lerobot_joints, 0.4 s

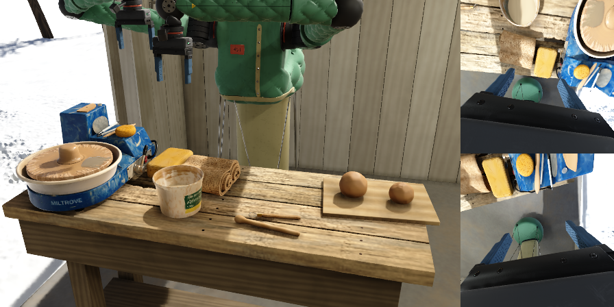R joints 122 64 -98 126 113 -99 63, 571 -294 394, 0 0 -100, 0 -100 0, 110. L joints 106 21 -92 95 101 -90 67, 767 -71 333, 8 -1 -100, -12 -99 0, 88. Torso joints 609. Camera 1944 479 633, -88 -28 -39, -29 96 -3
{"right_j1.pos": 121.7, "right_j2.pos": 63.8, "right_j3.pos": -97.6, "right_j4.pos": 125.7, "right_j5.pos": 113.1, "right_j6.pos": -98.7, "right_j7.pos": 62.7, "right_grip.pos": 100, "left_j1.pos": 106.0, "left_j2.pos": 21.4, "left_j3.pos": -92.3, "left_j4.pos": 95.5, "left_j5.pos": 100.6, "left_j6.pos": -89.8, "left_j7.pos": 66.9, "left_grip.pos": 80, "t1.pos": 609.4}

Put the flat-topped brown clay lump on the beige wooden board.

{"right_j1.pos": 121.7, "right_j2.pos": 63.8, "right_j3.pos": -97.6, "right_j4.pos": 125.8, "right_j5.pos": 113.1, "right_j6.pos": -98.7, "right_j7.pos": 62.8, "right_grip.pos": 100, "left_j1.pos": 103.8, "left_j2.pos": 11.4, "left_j3.pos": -93.0, "left_j4.pos": 83.0, "left_j5.pos": 97.7, "left_j6.pos": -87.9, "left_j7.pos": 62.0, "left_grip.pos": 80, "t1.pos": 609.9}
